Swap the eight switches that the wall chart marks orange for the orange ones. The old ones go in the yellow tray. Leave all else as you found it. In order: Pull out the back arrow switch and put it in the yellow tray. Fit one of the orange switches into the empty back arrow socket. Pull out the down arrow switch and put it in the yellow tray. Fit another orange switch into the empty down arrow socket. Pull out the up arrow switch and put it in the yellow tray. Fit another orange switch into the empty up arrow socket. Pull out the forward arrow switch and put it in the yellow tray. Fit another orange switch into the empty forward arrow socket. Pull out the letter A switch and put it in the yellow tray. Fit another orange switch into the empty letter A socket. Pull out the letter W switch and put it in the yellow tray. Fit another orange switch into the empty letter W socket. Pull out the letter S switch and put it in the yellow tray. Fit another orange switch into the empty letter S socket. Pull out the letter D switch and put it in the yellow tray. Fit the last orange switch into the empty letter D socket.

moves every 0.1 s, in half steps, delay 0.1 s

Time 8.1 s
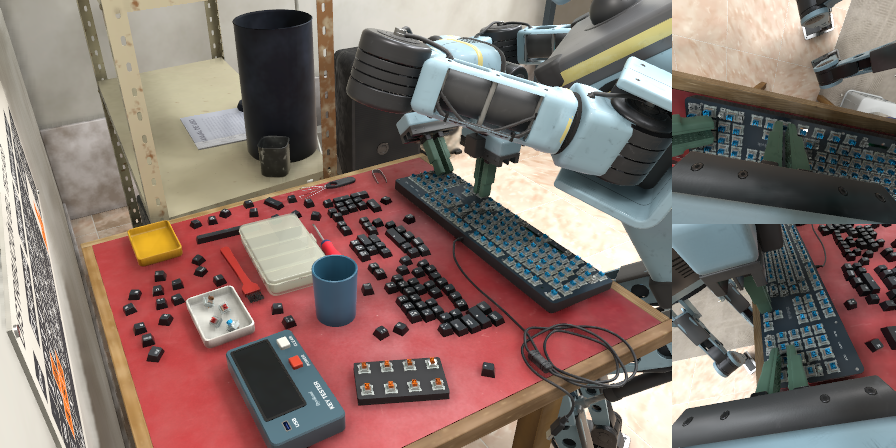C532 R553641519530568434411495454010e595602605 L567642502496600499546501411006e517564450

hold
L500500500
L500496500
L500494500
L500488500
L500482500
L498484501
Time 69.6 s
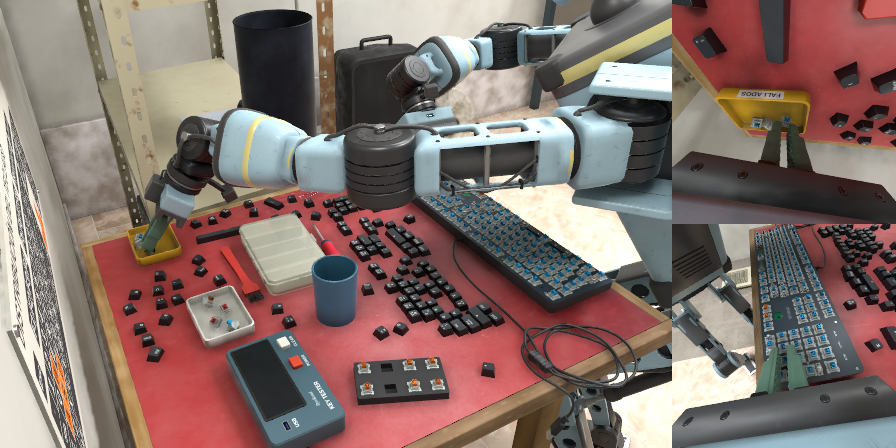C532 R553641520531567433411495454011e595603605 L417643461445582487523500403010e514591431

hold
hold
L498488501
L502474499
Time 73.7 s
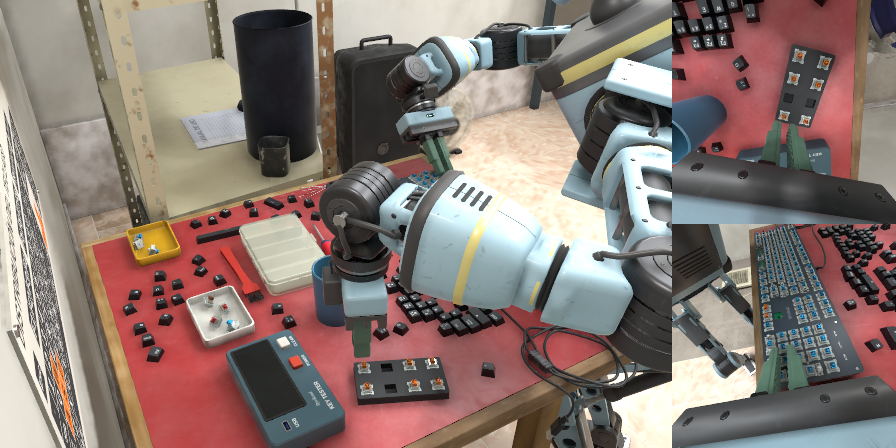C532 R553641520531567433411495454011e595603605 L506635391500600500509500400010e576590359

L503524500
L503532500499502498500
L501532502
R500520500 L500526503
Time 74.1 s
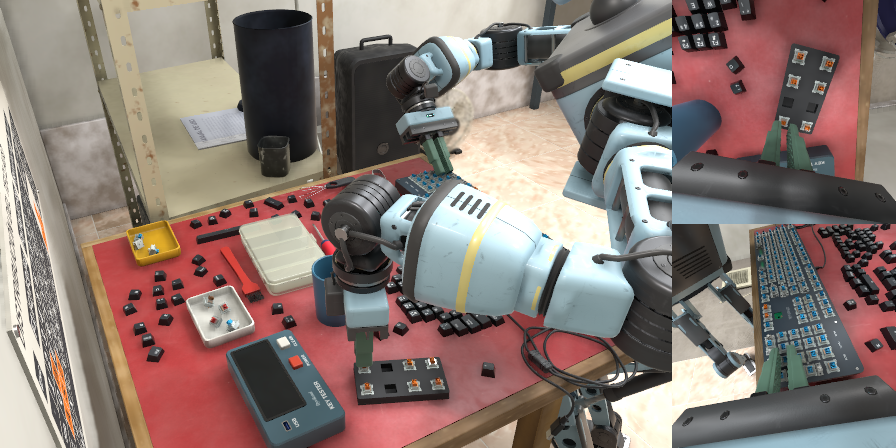C532 R553641520531567433411495454011e595603605 L507640391501600500508500400010e576590359

L498516501
L498508501
hold
L500504500500500500490
hold
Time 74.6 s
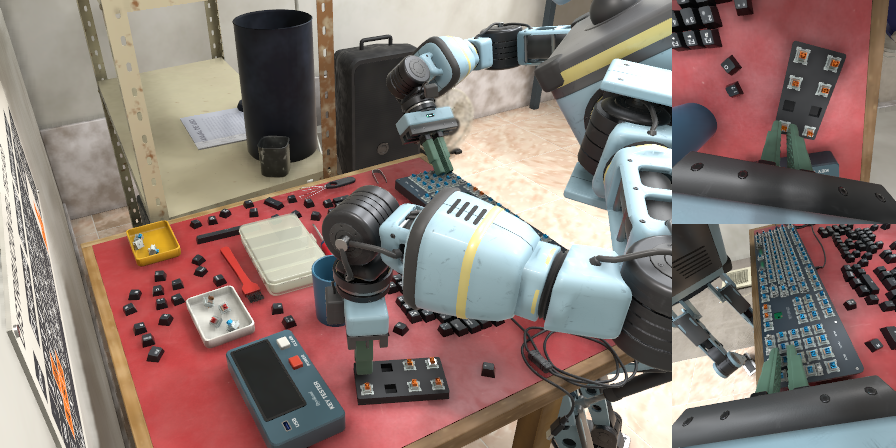C532 R553641520531567433411495454011e595603605 L507643391500600500508500400010e576589359

hold
hold
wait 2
L498498501
L498488501
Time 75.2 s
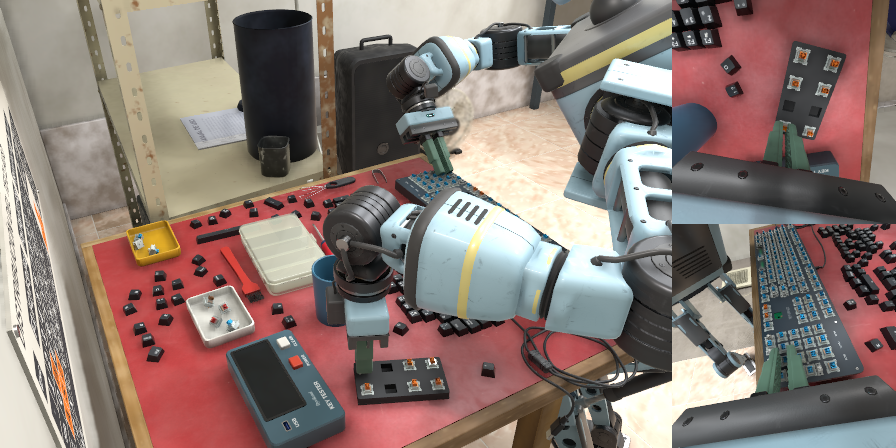C532 R553641520531567433411495454011e595603605 L507643391500600500508500400006e577589359

L497478500e496506501
L500470503
L507464520498498501500
L518462539498494501500
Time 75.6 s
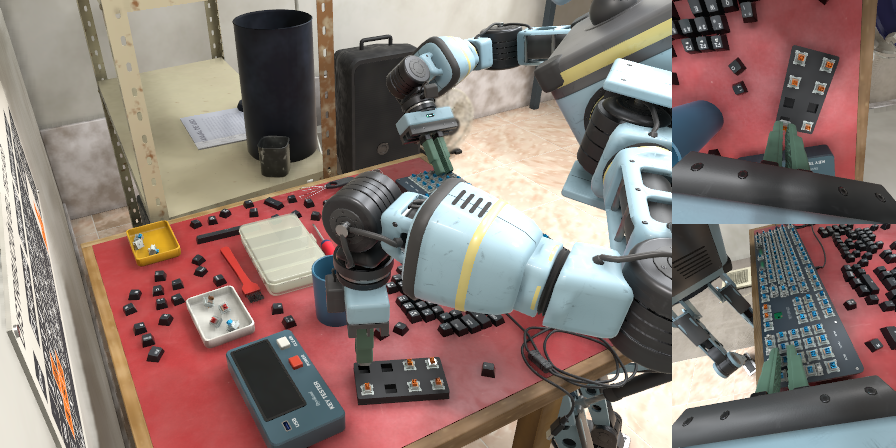C532 R553641520531567433411495454011e595603605 L507639391500600500508500400006e576590359

L529470563498492501500
L538482583498492501500
L540490592497490500500e469498508
L538492596497490500500e455498513
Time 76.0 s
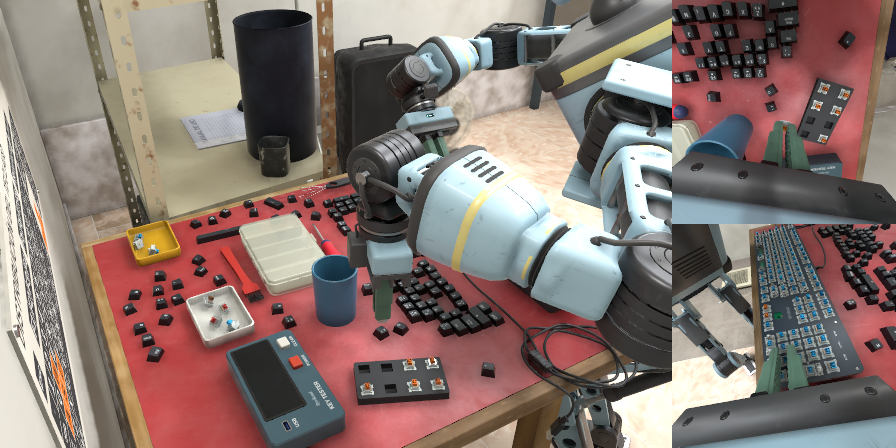C532 R553641520531567433411495454011e595603605 L515632407499600498514498401006e574589360

L533494597498490501500e445494520
L532498598498490501500
L530500599498490501500
L529502598498490501500
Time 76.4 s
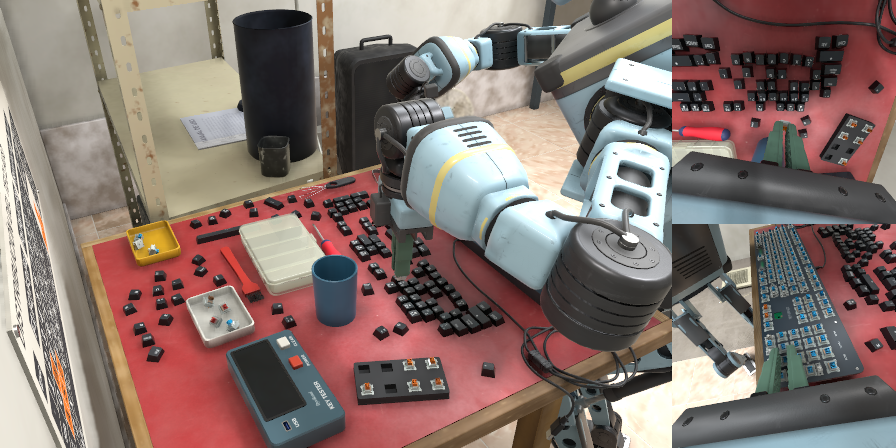C532 R553641520531567433411495454011e595603605 L522630429498600495522496402006e563588364

L531502596500488503500
L533500597498488504500
L537500595497490502500e409480576
L540502592498490501500e415476587
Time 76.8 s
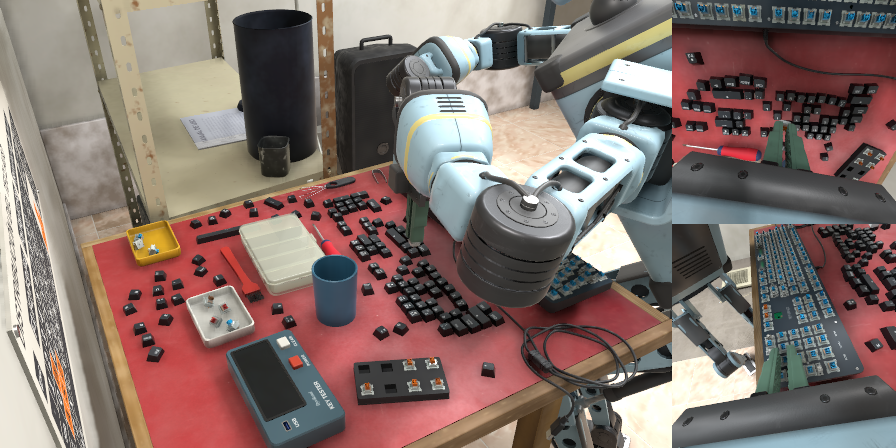C532 R553641520531567433411495454011e595603605 L529630450495600493529495405006e544584376

L543502593498490501500e419476596
L546500590498490501500e425480611
L546500590500490503500e434482617
R500522500 L547502589500490503500e446480626
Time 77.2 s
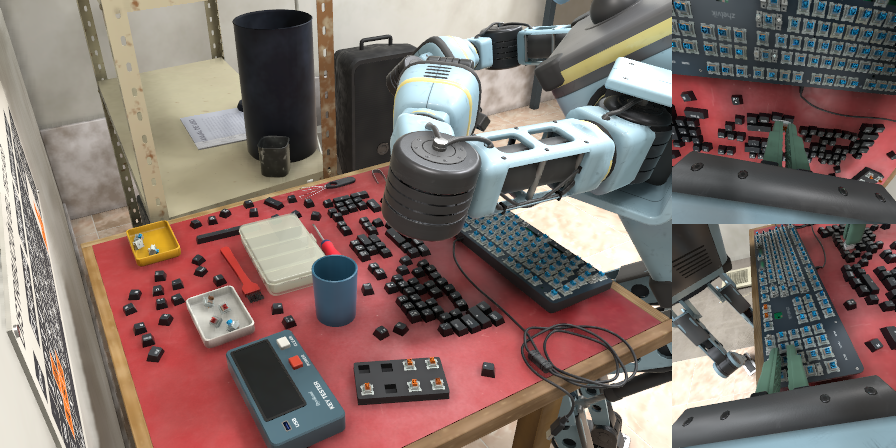C532 R553641520531567433411495454011e595603605 L539630471494599491536494407006e525579397

L549502588498490501500e456482631
R500520500 L552504586498490501500e470484636
L556506583500490503500e483488636
L554508582500492503500e494490631
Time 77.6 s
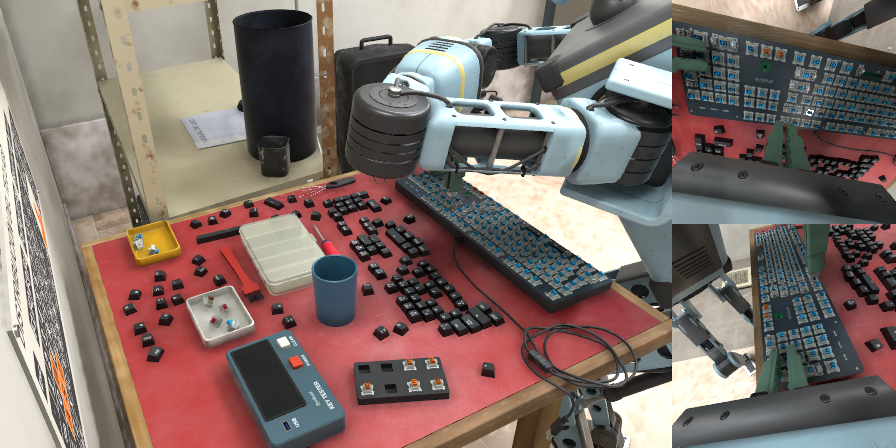C532 R553641520531567433411495454011e595603605 L549631488493599489542493410006e515575426

L545516569500494503500e499496604
L531524549
L514526527
L503524508
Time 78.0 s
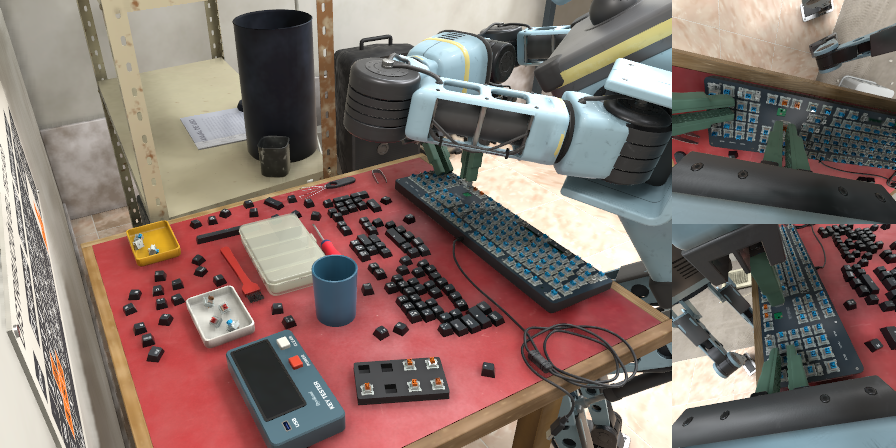C532 R553641520531567433411495454011e595603605 L560635503492599488547493412006e515574450

L497518500
L496514498
L497508500
hold
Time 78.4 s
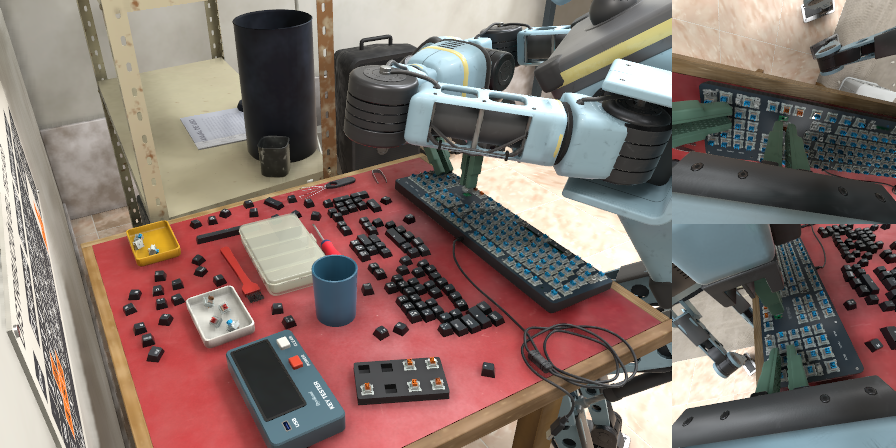C532 R553641520531567433411495454011e595603605 L560638503492599488547494412006e515577451

hold
L498506501
L497510502
L497510502
L498506501
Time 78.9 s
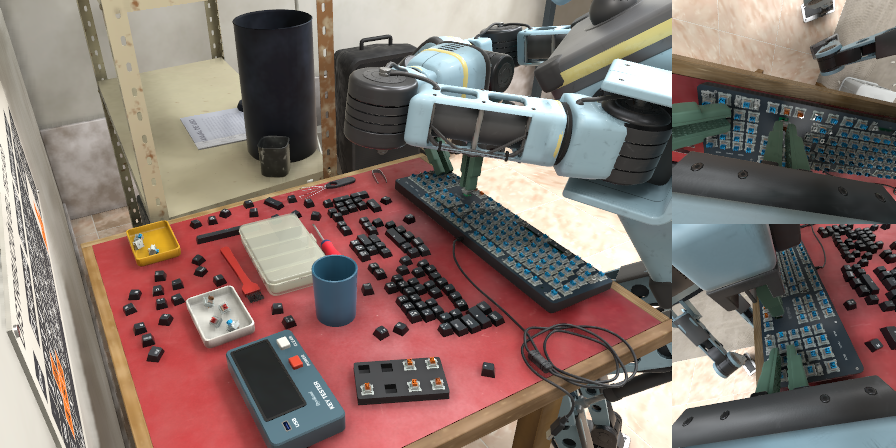C532 R553641520531567433411495454011e595603605 L560639504492599488547493412006e515578451

L500504503
hold
L500502503
L499502506503500498500
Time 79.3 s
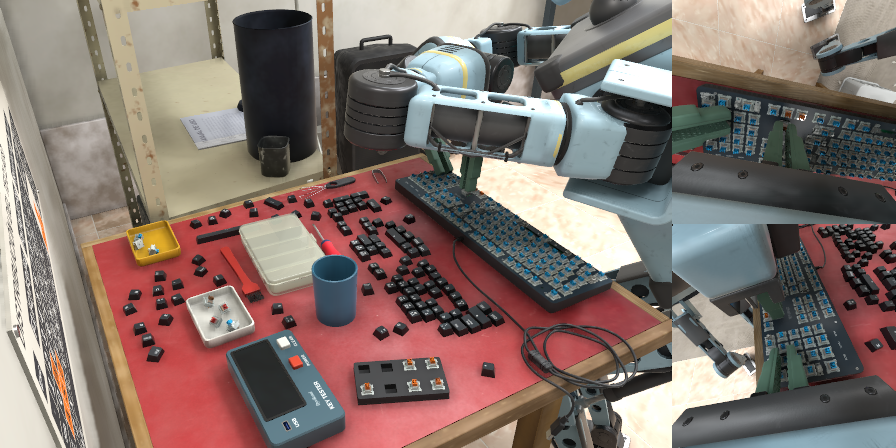C532 R553641520531567433411495454011e595603605 L560640504492599488547493412006e515579452

L498502504509500496500
L498504501514500495500
L497504500514500495500
L497502500511500495500
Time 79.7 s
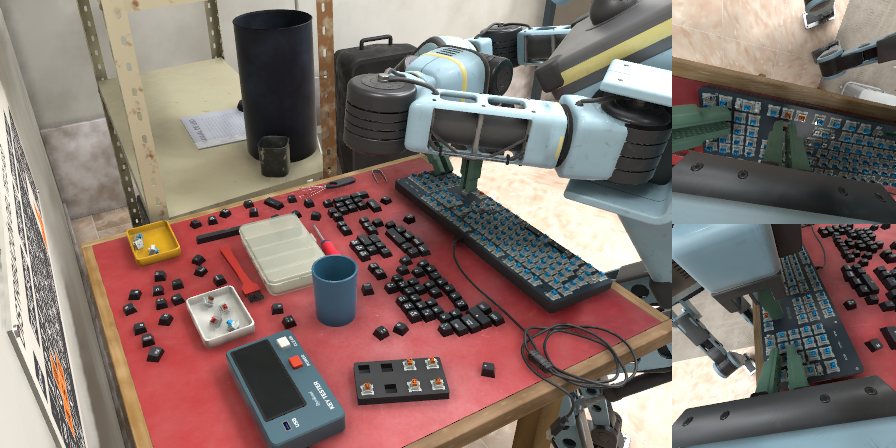C532 R553641520531567433411495454011e595603605 L560641504494600493547497412006e514580449

L497502500508500497500
hold
hold
L497506500
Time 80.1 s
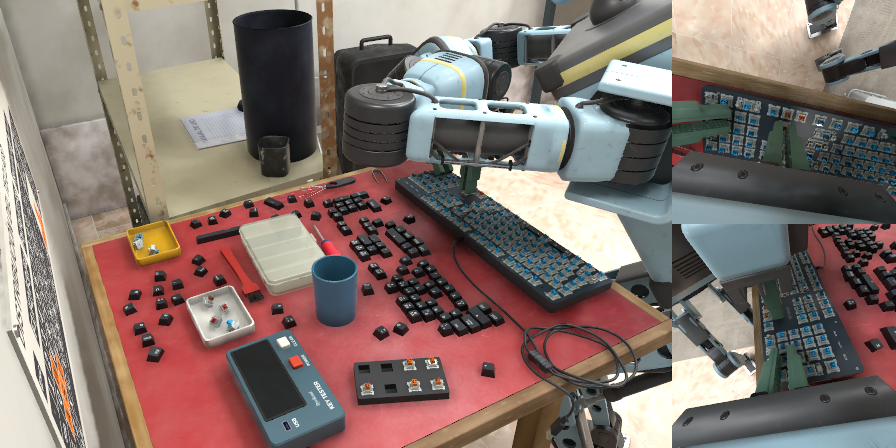C532 R553641520531567433411495454011e595603605 L560641504496600499547501412006e514581444

L497510500498502501500
L497512500
L496514501
hold
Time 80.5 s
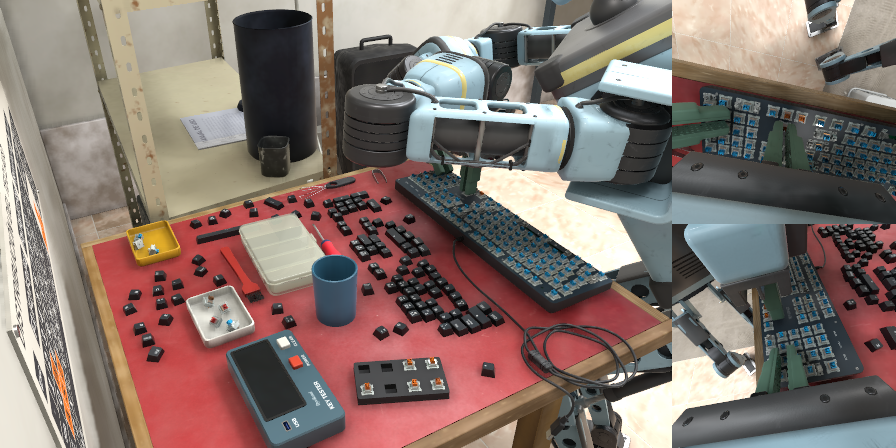C532 R553641520531568433411495454011e595603605 L560641504496600499546501411006e514581445

hold
R500522500 L496506501
L497500500
L498498501
L498498501500500500500
R500520500
hold
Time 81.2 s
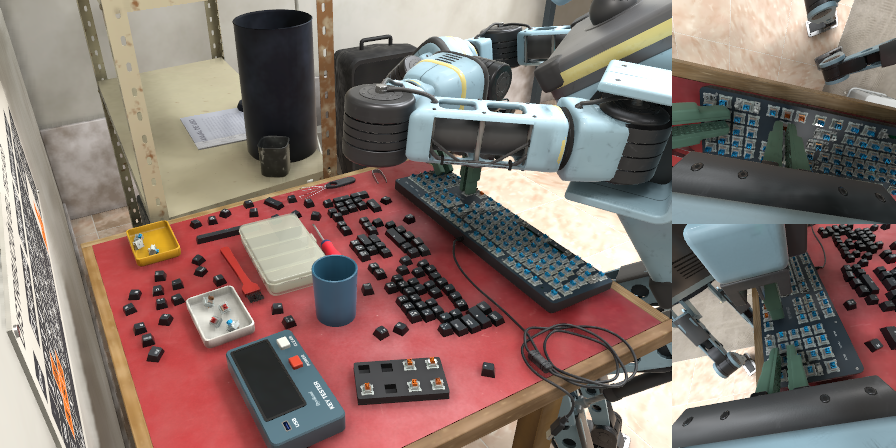C532 R553641520531567433411495454011e595603605 L560641504496600499546501411006e514582445

L497498500500500500510
L497498500500500500504
L498498501
L498494501
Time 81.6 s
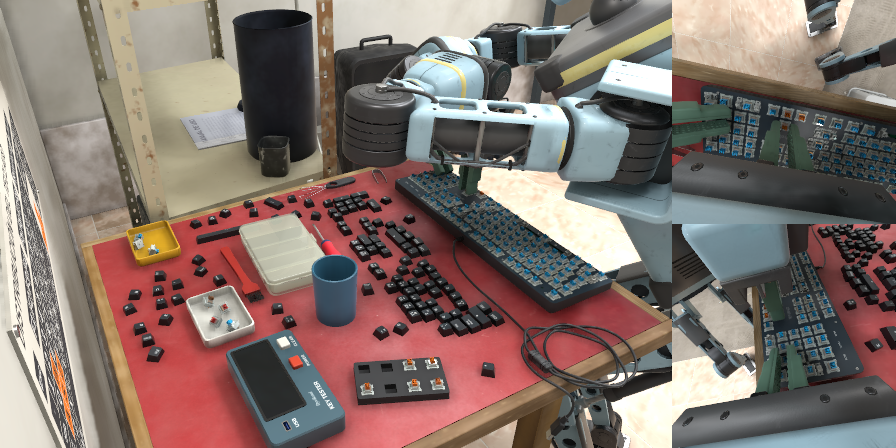C532 R553641520531567433411495454011e595603605 L560641504496600499546501411010e514581444

L500488503
L502490513
L505494524
L507500530
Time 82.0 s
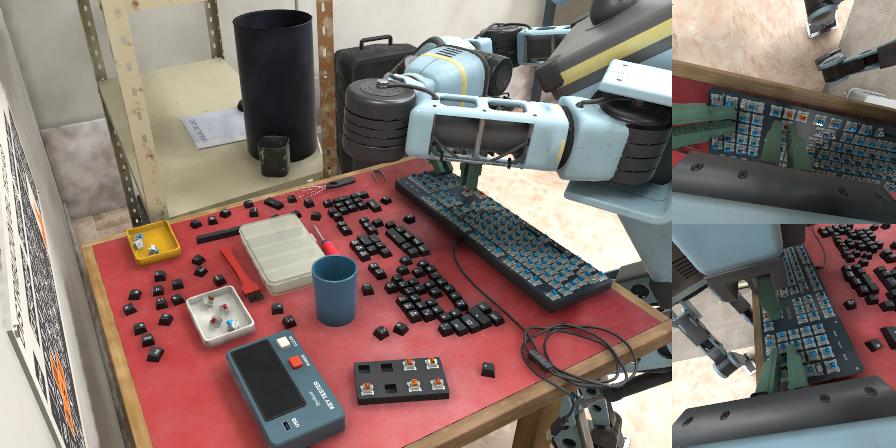C532 R553641520531567433411495454011e595603605 L561639506496600499546501411010e514580446

L507504527502500499500e505498531
L505506516e503498518
hold
hold
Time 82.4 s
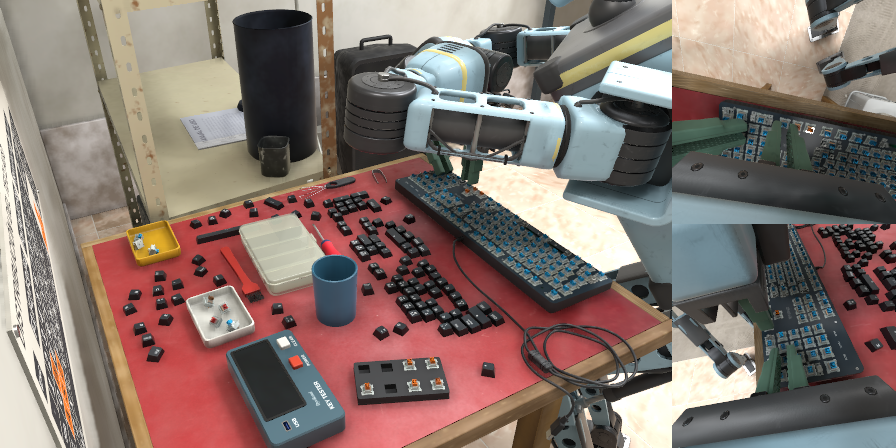C532 R553641520531567433411495454011e595604606 L562639510496600499546501411010e515580452

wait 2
L498504501
L498508501
L498512501498500501500
L498510501
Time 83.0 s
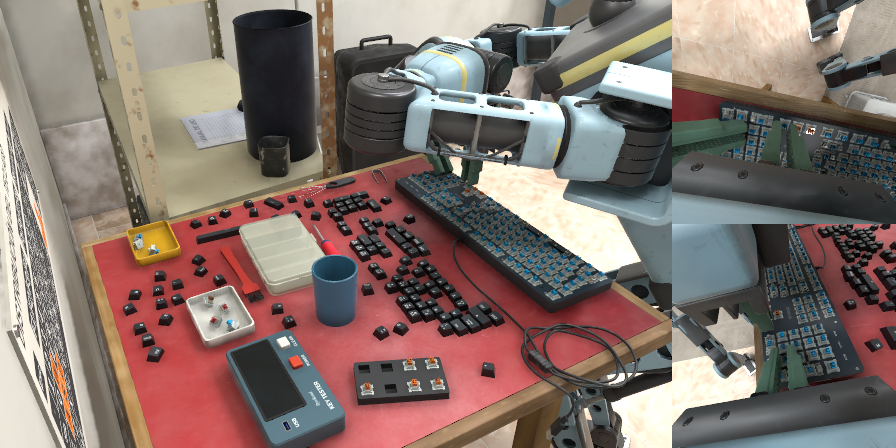C532 R553641520531567433411495454011e595604606 L562640510496600500546501411010e514580452

L497508500
hold
hold
L498502501500500500490
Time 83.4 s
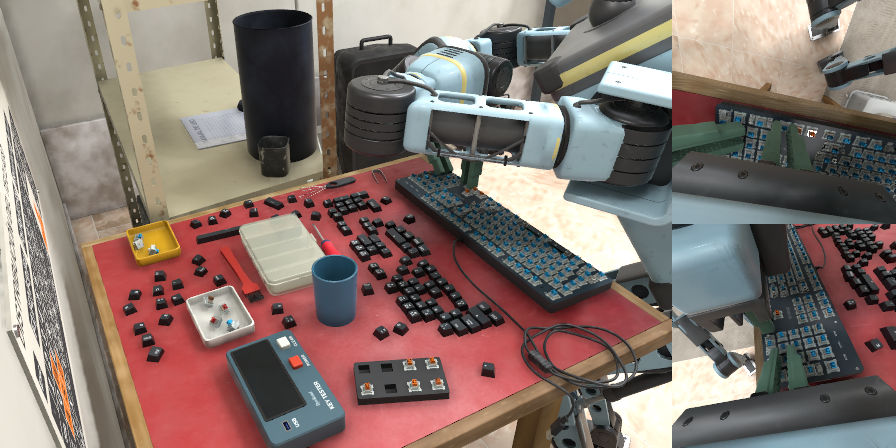C532 R553641520531567433411495454011e595604606 L562642510496600499546501411010e515581452

hold
hold
L498502501
hold
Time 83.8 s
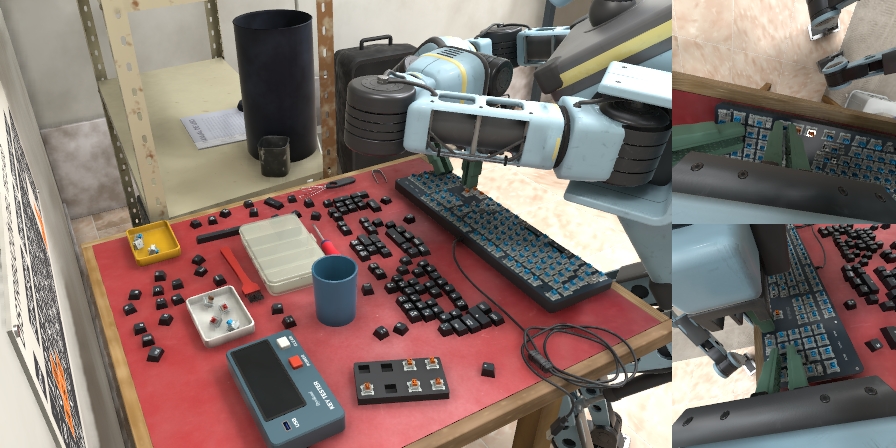C532 R553641520531567433411495454011e595604606 L562642510496600499546501411006e515581452

L498498501
L498496501
L498492501
L498488501
L498482501
L500486500
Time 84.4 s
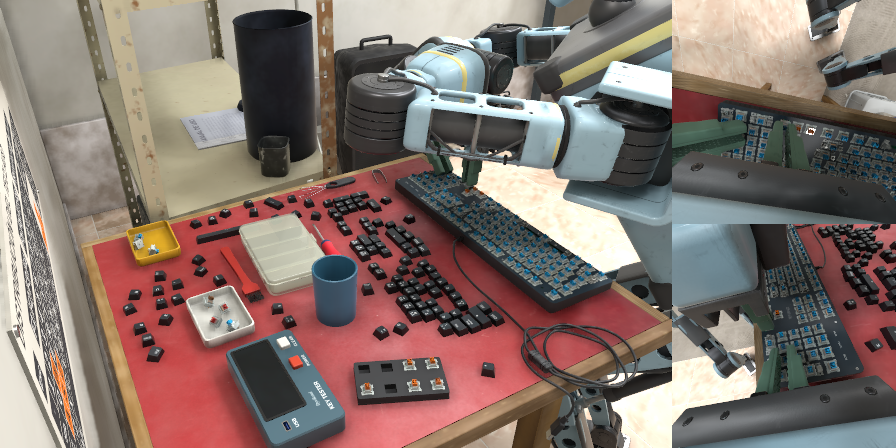C532 R553641520531567433411495454011e595604606 L562640510496600499546501411006e515580452

hold
hold
hold
L498488501
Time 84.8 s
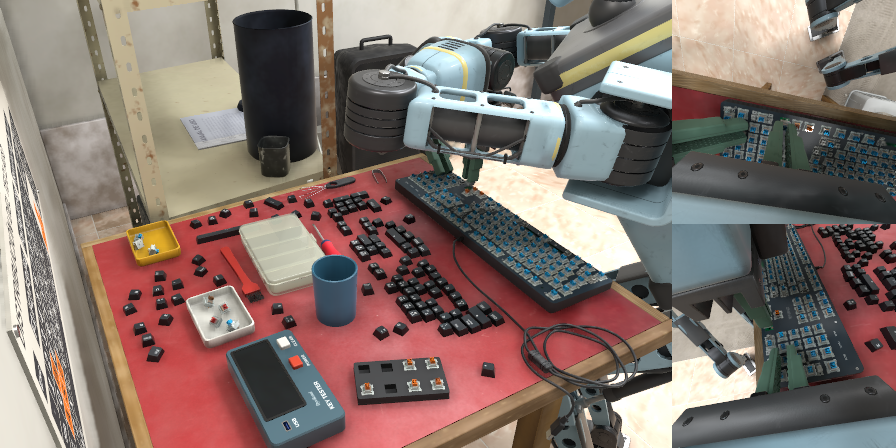C532 R553641520531567433411495454011e595604606 L562638510496600499546501411006e515579452

L496474501
L478470496500500503500
L456472490499502506500
L430480482497504507500
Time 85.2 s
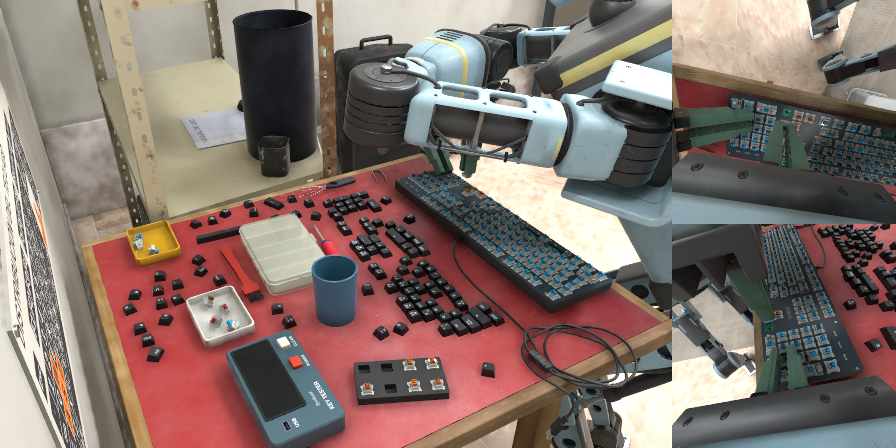C532 R553641520531567433411495454011e595604606 L559633510494600499546502411006e515577451

L407490474497504510500
L397496471497506510500e501496430
L397498471497506510500e503498433
L398500472498506511500e505500439
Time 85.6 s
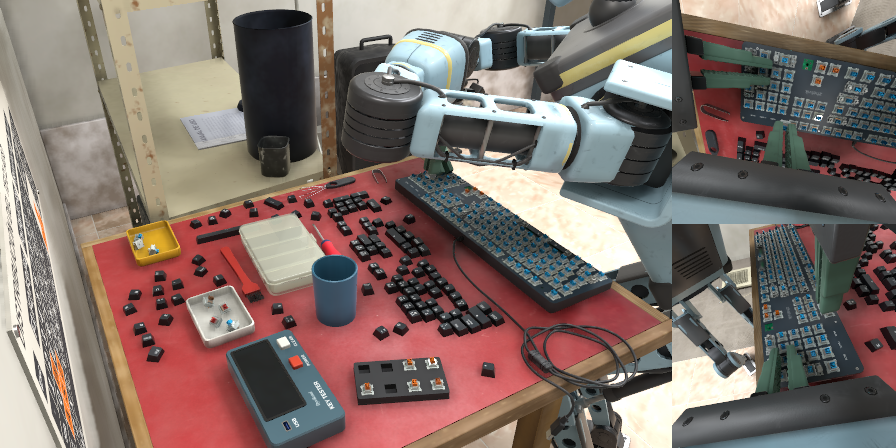C532 R553641520531567433411495454011e595603606 L539630504488599497542503409006e514575437

L396502472497506512500
L394500473497506512500
L396500472497506512500
L397502471497506512500
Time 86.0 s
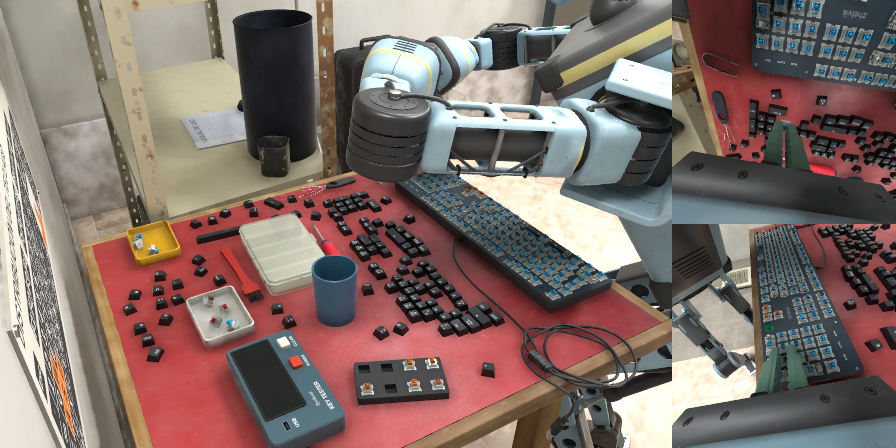C532 R553641520531567433411495454011e595603605 L517630497479598496538504407006e516576425

L396502472497506512500e508498470
L396502472497506512500
L394500473497506512500
L396500472495506511500
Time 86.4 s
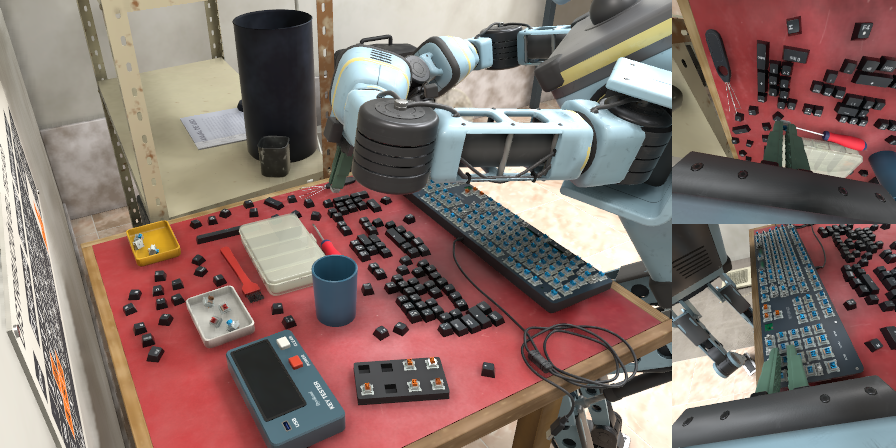C532 R553641520531567433411495454011e595603605 L494630490471595494533504406006e517577418

L397500474495506511500
L397502474495504511500
L396502472497504512500e500500500
L396502472497506512500e500498503
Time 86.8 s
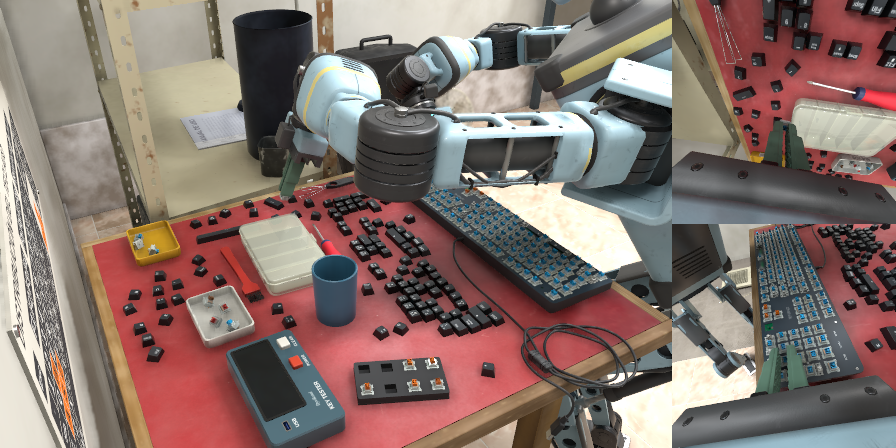C532 R553641520531567433411495454011e595603605 L472630484463593492529503404006e517578416

L394500473497506512500
L395504475495506511500
L395504475495506511500
L398508475497506512500
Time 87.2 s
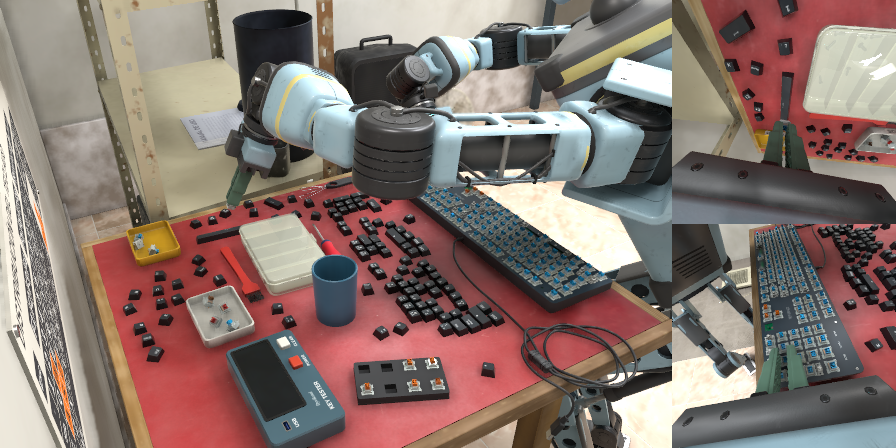C532 R553641520531567433411495454011e595603605 L449631477456589491525502403006e517579418

L398510475497504512500
L399512477495504511500e491512546
L406514479495506511500e492512550
L427512484497504510500e495512544
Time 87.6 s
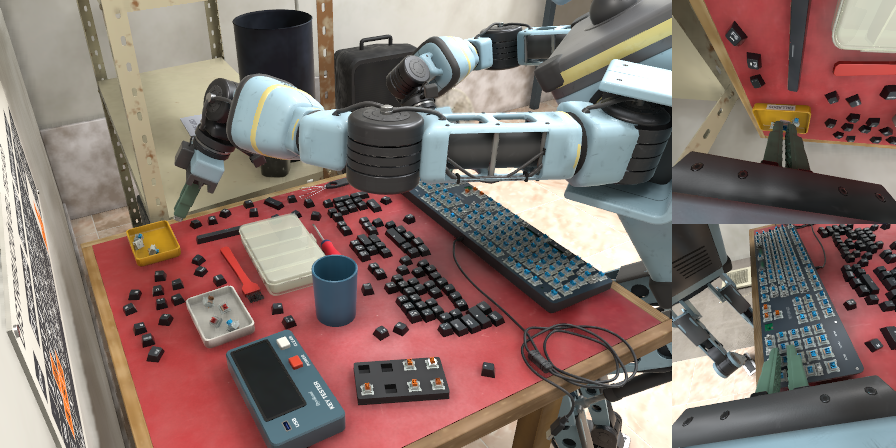C532 R553641520531567433411495454011e595603605 L427633471449585489521500402006e515582426

L451508491499502506500
L474506499500502503500
hold
hold
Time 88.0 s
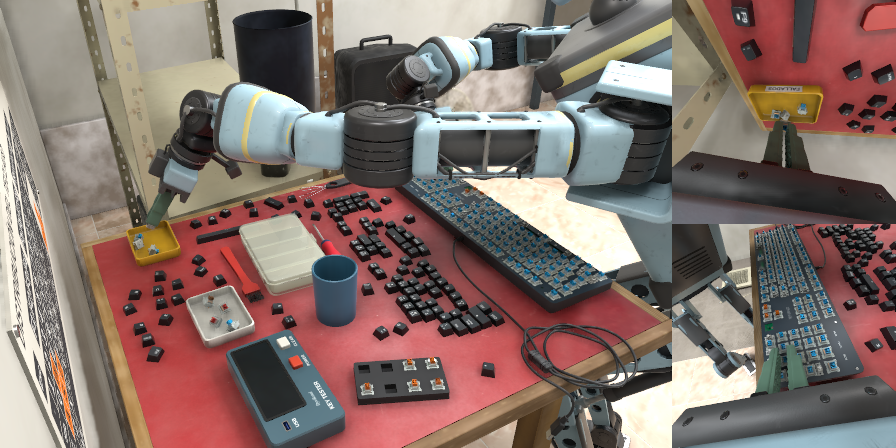C532 R553641520531567433411495454011e595603605 L419635468446583489519500402006e514584434

hold
hold
L491506511500506503500
L484510522501512504500
L482524526501512504500
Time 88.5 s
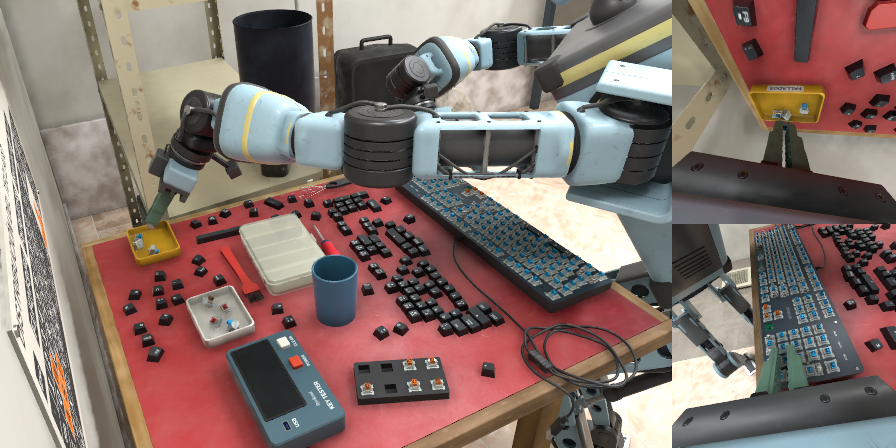C532 R553641520531567433411495454011e595603605 L418635469444583490518500402006e514585434

L485534523501510504500
L491536514500508503500
L495528504500504500510
L498518501500500500504
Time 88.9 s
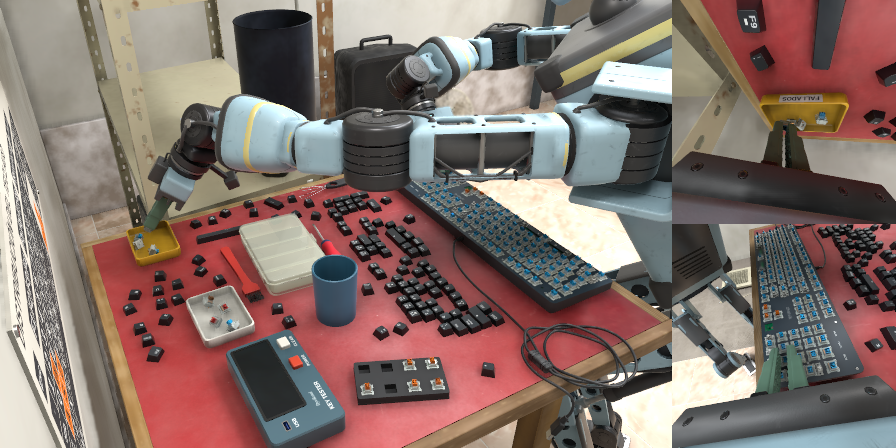C532 R553641520531567433411495454011e595603605 L415641474442581495510500400006e514589438

hold
hold
hold
hold
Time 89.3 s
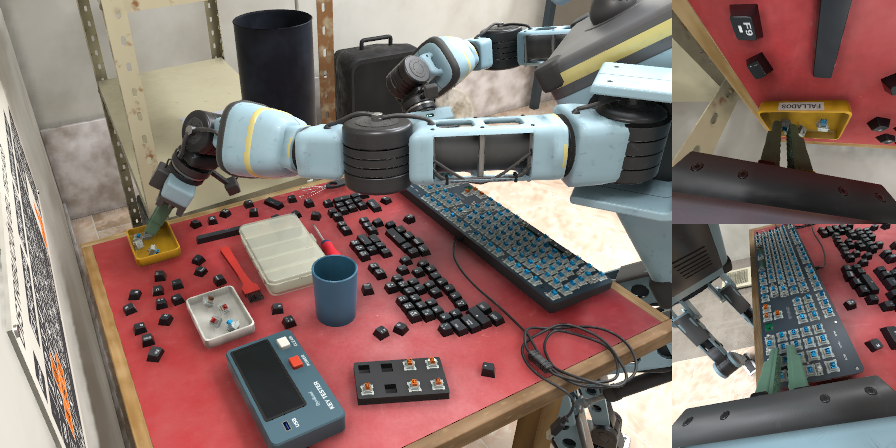C532 R553641520531567433411495454011e595603605 L415643474441581495510500400010e514590439

hold
hold
hold
hold
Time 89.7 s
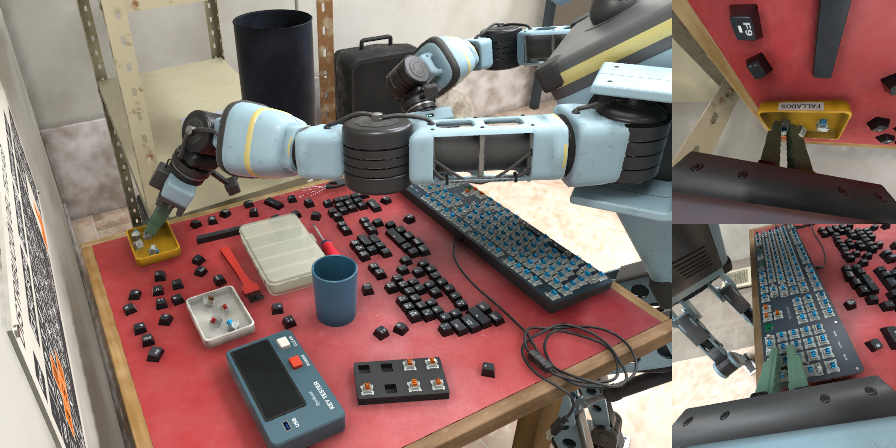C532 R553641520531567433411495454011e595603605 L415643474441581495510500400010e514590439

hold
L497488500
L500474497
L512462486499500496500
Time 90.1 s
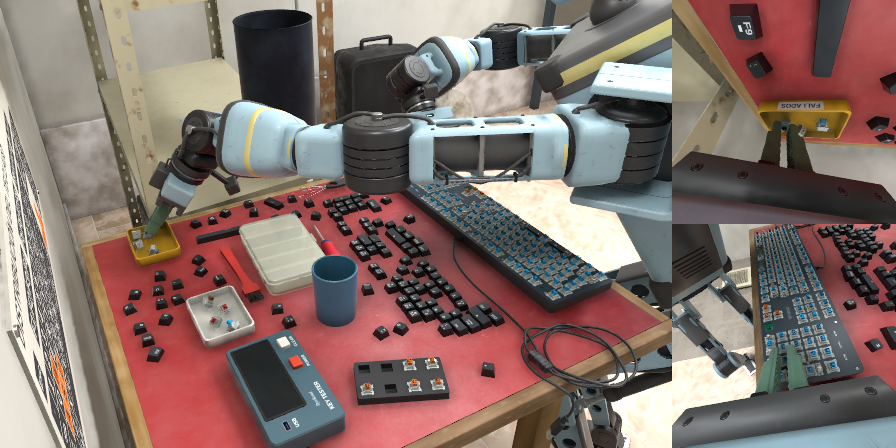C532 R553641520531567433411495454011e595603605 L415642474442581494510500401010e514589439

L526460471501500492500
L548468450502500489500e511468413
L567480432499500486500e521472393
L575488423500500483500e528482393
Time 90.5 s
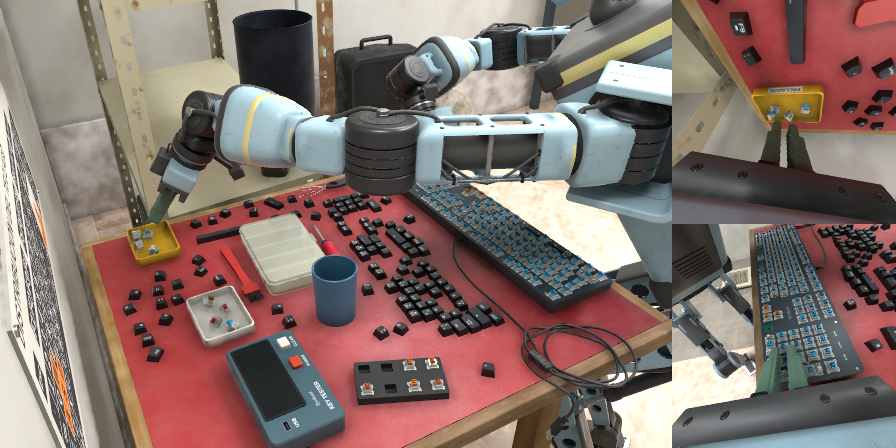C532 R553641520531567433411495454011e595603605 L421633468445584495510501400010e515583427

L577492422503500483500e535490395
L578500421503500483500e538494403
R500522500 L578502421501500482500
L577502422500500483500
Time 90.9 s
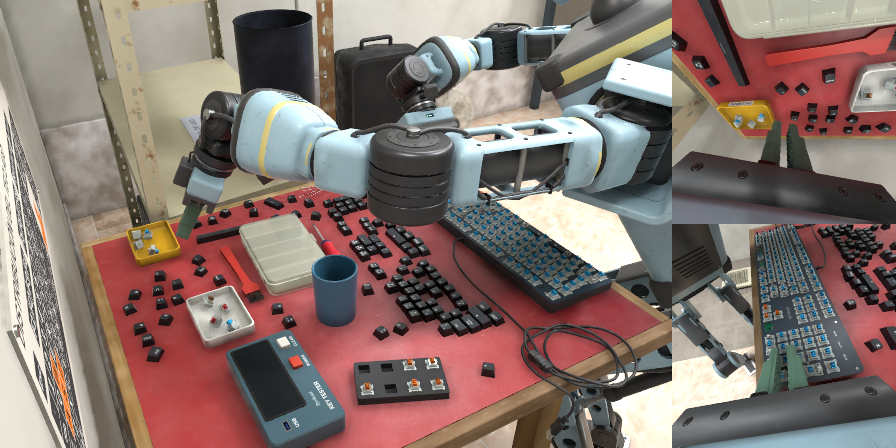C532 R553641520531567433411495454011e595603605 L438630451455589496510501400010e522581404

R500520500 L577504422500500483500
L577504419501500482500
L578504421501502482500
L577504422501502482500
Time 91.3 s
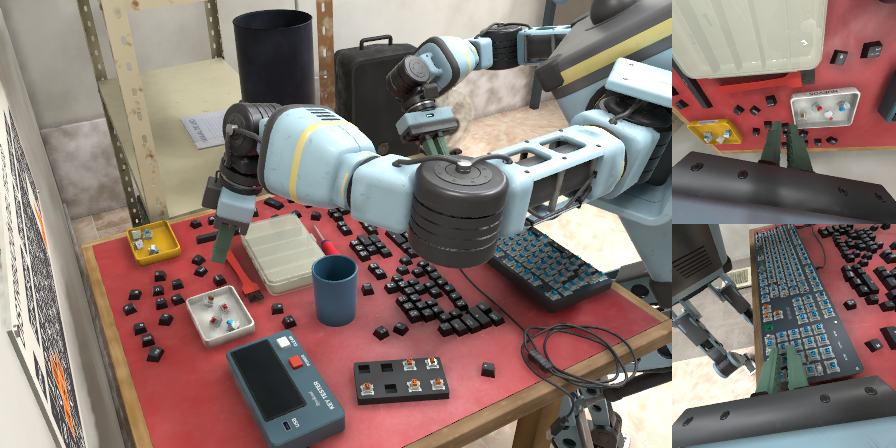C532 R553641520531567433411495454011e595603605 L455630434466594497509500400010e533582386

L577502422501500482500
L577504422501500482500
L576504420501500482500
L576504420500500483500
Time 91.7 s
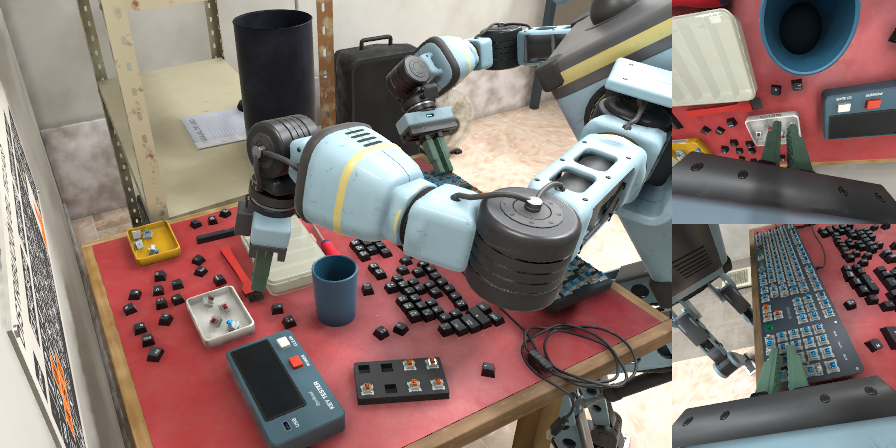C532 R553641520531567433411495454011e595603605 L473630417478598498509500400010e547585373

L577504422500500483500e568518461
Re500510500 L577506422501500482500e569524465
L574508421501500484500e570524471
L574512424501500484500
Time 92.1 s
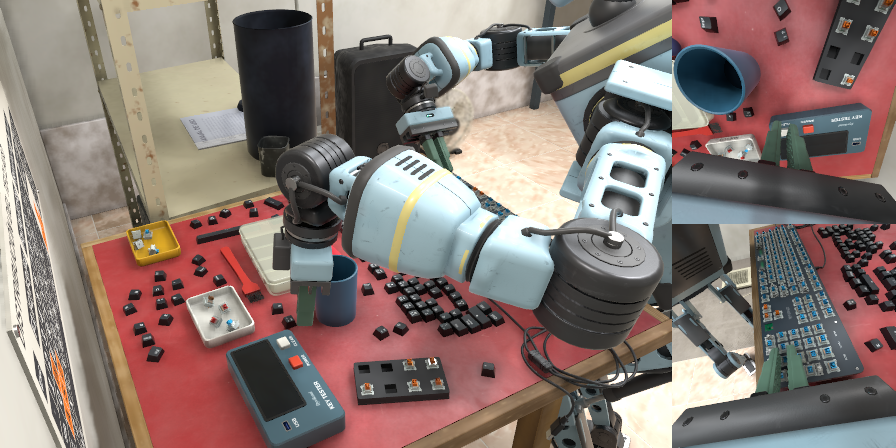C532 R553641520531567433411495454011e595604606 L490631399490600499509500400010e562589364

L570516429501500484500
L553518447
R500522500 L533516466
L513510483499500498500
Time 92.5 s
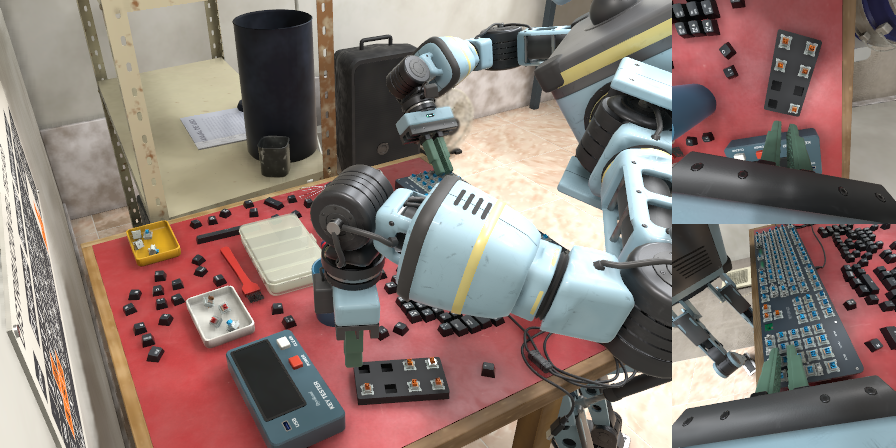C532 R553641520531567433411495454011e595603605 L504633385499600500508500400010e577592359

hold
L498502501
L498502501
hold
